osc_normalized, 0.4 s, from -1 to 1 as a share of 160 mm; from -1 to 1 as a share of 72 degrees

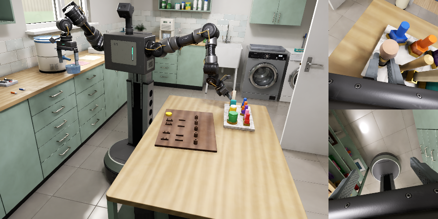R 585 -93 324, 0 0 -100, 0 -100 0, 110. L 48 806 72, -30 65 -70, 90 43 0, 19. Base. Camera 1685 992 665, -85 -35 -40, -40 92 3

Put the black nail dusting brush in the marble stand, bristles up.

[0.000, 0.000, 0.000, 0.000, 0.000, 0.000, -1.00, -0.001, 0.001, -0.002, 0.000, 0.000, 0.000, 0.41, 0.000, 0.000, 0.000]
